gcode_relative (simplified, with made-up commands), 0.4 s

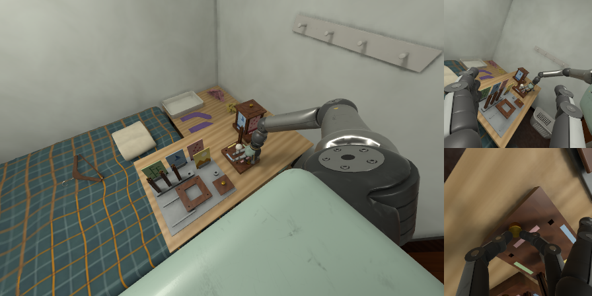R 430 -471 63, 6 7 -100, 64 76 9, 10, tips 0 -18 144, 23 99 132, 0 10 146, -23 100 132. L 375 316 579, 51 -85 -9, -78 -51 38, 126, tips 0 76 145, 23 -74 147, 0 -74 147, -23 -74 147. Base. Head -35 53. Camera 115 -43 867, 49 -34 -80, -57 -82 0

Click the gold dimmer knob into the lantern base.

T1 G91 G1 X-1.9 Y0.8 Z0.4 A0.1 B0.1 C0.0 S0.0
T1 M100 (thumb) 0.0 -0.1 0.1
T1 M100 (index) 0.0 -2.2 2.2
T1 M100 (middle) 0.0 1.2 -0.5
T2 G91 G1 X-1.0 Y0.6 Z0.2
